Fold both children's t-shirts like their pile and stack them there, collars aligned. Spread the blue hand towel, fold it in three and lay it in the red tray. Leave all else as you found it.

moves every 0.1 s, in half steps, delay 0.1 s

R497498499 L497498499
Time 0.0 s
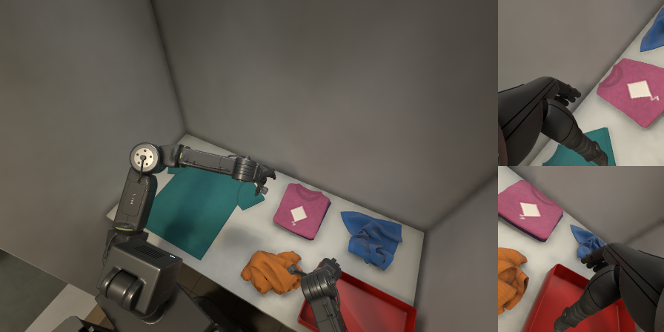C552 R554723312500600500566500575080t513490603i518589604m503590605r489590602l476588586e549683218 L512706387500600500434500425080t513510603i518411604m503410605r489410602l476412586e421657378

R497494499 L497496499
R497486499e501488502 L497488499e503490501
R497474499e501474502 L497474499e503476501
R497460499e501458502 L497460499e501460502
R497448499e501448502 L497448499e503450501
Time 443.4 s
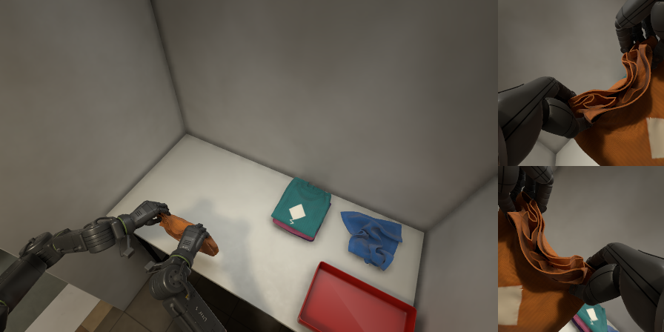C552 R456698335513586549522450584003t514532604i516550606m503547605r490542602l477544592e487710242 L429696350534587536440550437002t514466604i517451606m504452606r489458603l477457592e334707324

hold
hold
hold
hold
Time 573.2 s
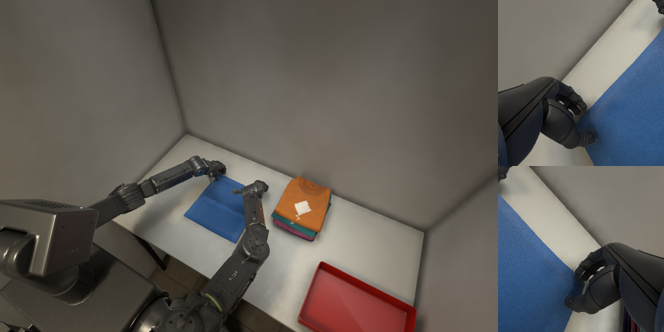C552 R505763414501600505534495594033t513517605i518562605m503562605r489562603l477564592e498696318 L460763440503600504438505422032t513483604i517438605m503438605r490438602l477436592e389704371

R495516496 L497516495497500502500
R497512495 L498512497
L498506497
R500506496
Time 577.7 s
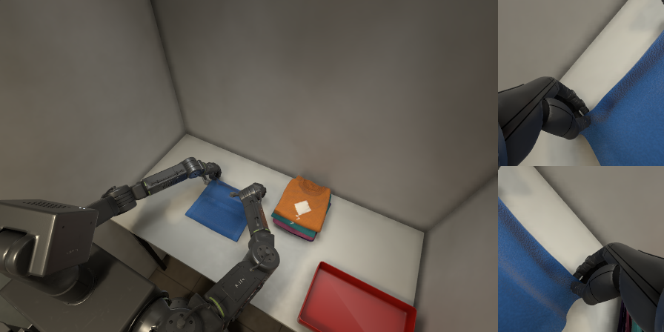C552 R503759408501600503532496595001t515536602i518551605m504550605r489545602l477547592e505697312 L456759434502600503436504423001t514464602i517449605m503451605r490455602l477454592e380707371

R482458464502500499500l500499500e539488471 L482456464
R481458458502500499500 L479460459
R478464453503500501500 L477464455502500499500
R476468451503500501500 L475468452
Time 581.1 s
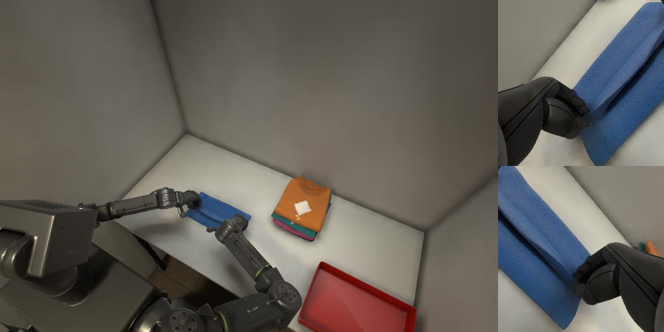C552 R483762370500600500531500595002t515536603i518550606m503550605r489545602l477547592e519704286 L436762396500600500436500423001t515464602i518449605m503451605r490454602l477453592e348716358

R495498492t498491502i500502500m500502501r500506500 L496498490t498510502i500499500m500497501r500494500l500494500
R494498490t499487501i500508500m500508500r500508500l500508500 L495498489t498514501i500493500m500492500r500492500l500493500
R493498488t500496500i500501500m500502500r500503500l500503500 L495498489t499504501i500498500m500498500r500498500l500497500
R493500485t500494500i500505500m500506500r500507500l500507500 L492498486t500507500i500494500m500494500r500494500l500493500
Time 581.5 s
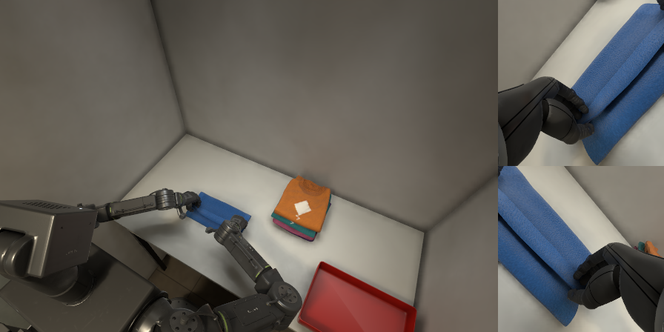C552 R482762369500600500531500595019t513524605i518555606m503555605r490554602l477556592e519704285 L436762395500600500436500423019t512477604i518445605m503445605r490445602l476444592e347716358

R491500482t500494500i500506500m500507500r500508500l500508500 L490498485t500506500i500493500m500493500r500493500l500492500
R489500479t500494500m500506500e506498494 L489498479i500494500
R487498475i500504500 L486500473
R485498472 L484500470
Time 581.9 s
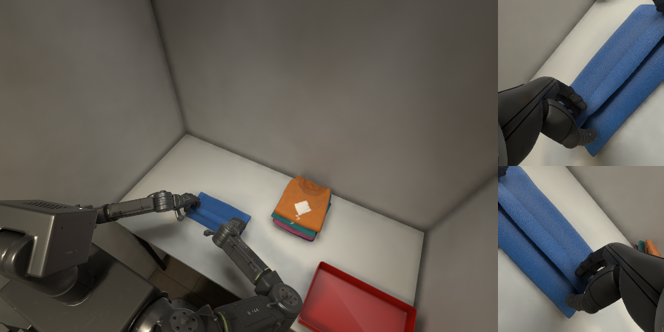C552 R481762366500600500532500595030t513518605i518561606m503561605r490561602l477563592e519705284 L435761392500600500436500423031t512482605i518439605m503439605r490438602l476437592e345716357

R483500468 L483500468
R483502468 L484500470
R485502472 L485502472e482496494
R487500475502500499500 L487500475502500499500
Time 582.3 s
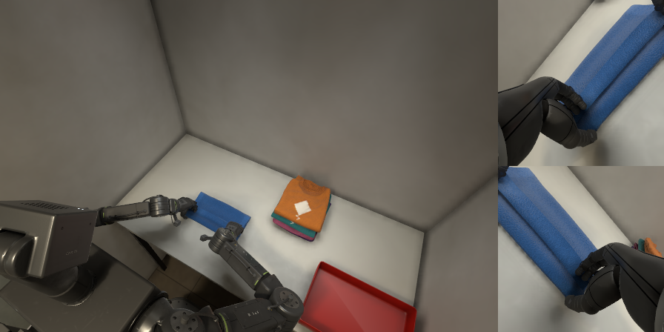C552 R478762361500600500531500595033t513517605i518562606m503562605r490563602l477564592e520705282 L431762387500600500436500423033t512483604i518438605m503437605r490437602l476436592e342717355

R489498479503500498500 L488498477503500498500
R491488482506500499500 L490488480504500495500
R490478485508500497500 L493478485506500494500
R493470488508500497500 L494470490507500496500
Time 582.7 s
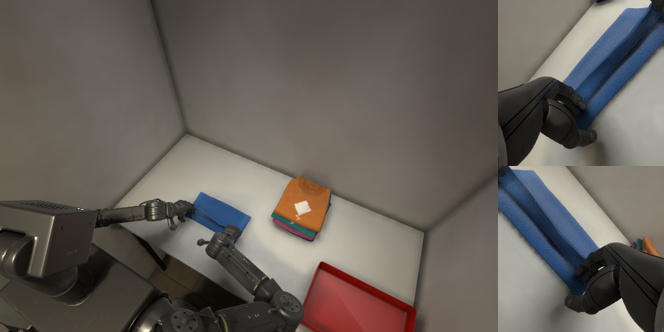C552 R476761358501600503531497595033t513517605i518562606m503562605r490563602l477564592e520706279 L430761383502600502436503423033t512483605i518438605m503437605r490437602l476436592e339716353

R495472492508500497500 L496472493507500496500
R500480496 L498480497
hold
hold
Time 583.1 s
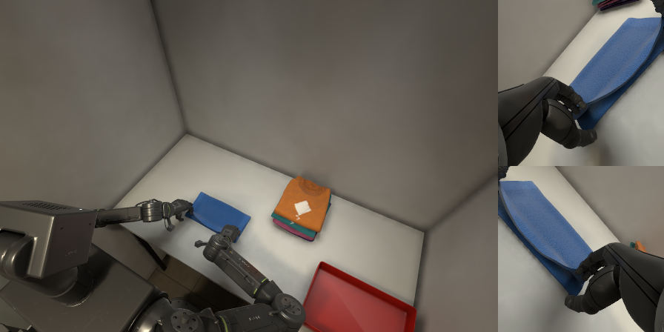C552 R475757357502600507531493595033t513517605i518562606m503562605r490563602l477564592e521706278 L429757383504600505436507424033t512483605i518438605m503437605r490437602l476436592e337715353

hold
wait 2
B496500500
B485501500
B473502501
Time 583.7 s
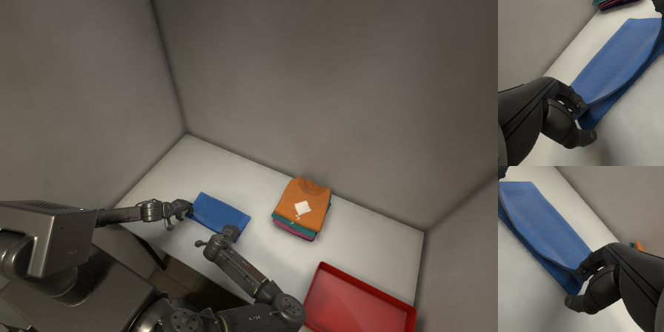C552 R475757357502600507531493595033t513517605i518562606m503562605r490563602l477564592e521706277 L429757383504600505436507424033t512483605i518438605m503437605r490437602l476436592e336715352

B470503501
B479502500
hold
hold
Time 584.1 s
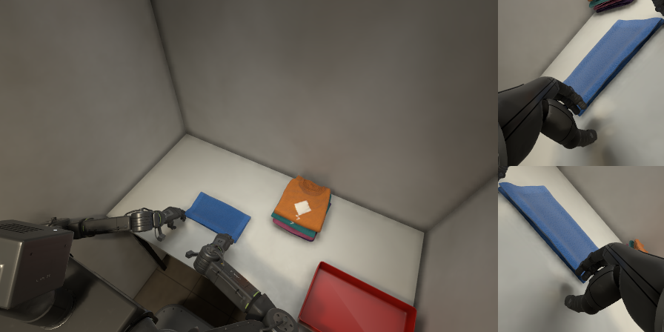C552 R469756347502600507531492595033t513517605i518562606m503562605r490563602l477564592e515706269 L423756373505600506436507423033t512483605i518438605m503437605r490437602l476436592e330715343

hold
hold
hold
hold
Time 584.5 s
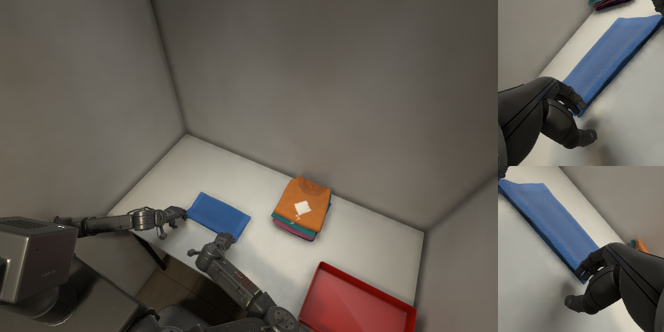C552 R470757349502600506531493595033t513517605i518562606m503562605r490563602l477564592e515706269 L424757375504600505436506423033t512483605i518438605m503437605r490437602l476436592e331715344

hold
hold
hold
hold
